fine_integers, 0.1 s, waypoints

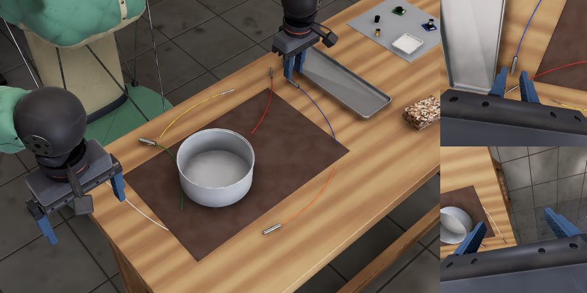R 798 -388 227, 0 0 -100, 0 -100 0, 110. L 628 245 43, 0 0 -100, 0 -100 0, 25. Camera 1296 -510 922, -51 40 -76, 63 77 -2
79776,-38831,22736,-31413,12,29,11000,62769,24467,4319,31396,-25,-13,2457

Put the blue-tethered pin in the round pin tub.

79766,-38833,22739,-31417,9,15,11000,63012,24438,3929,31434,-12,-19,2457
